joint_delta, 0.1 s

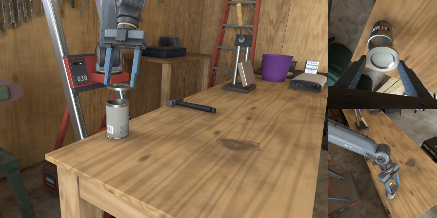R joints 39 27 84 -14 51 38, 624 -492 931, 13 -35 -93, 94 35 0, 75. Torso joints 458. Camera 1164 -1081 1101, -51 81 -30, 84 55 5

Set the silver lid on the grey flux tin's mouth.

R505491513499496496490
